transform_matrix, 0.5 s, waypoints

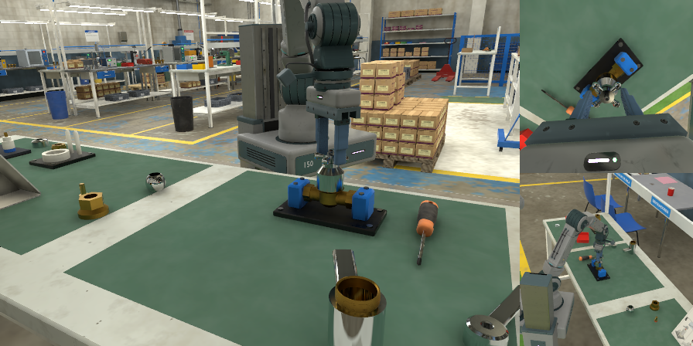R 459 -254 128, 0 0 -100, -98 21 0, 53. Base. Camera 964 -731 325, -80 51 -32, 54 84 -4
matrix: -0.211 -0.978 0.000 0.459 -0.978 0.211 0.002 -0.254 -0.002 0.000 -1.000 0.128; gripper: 0.053
base: 0.000 0.000 0.000

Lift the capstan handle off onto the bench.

matrix: -0.275 -0.961 0.002 0.458 -0.961 0.275 0.003 -0.255 -0.004 -0.001 -1.000 0.125; gripper: 0.023
